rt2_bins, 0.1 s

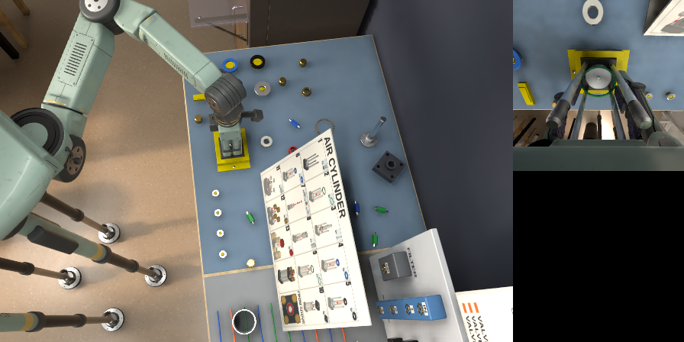R 559 -243 898, 0 0 -100, -67 -75 0, 55. Base. Camera 246 -566 1938, 26 19 -95, 64 -77 2

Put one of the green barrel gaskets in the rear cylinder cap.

0 128 128 128 128 128 128 151 128 128 128
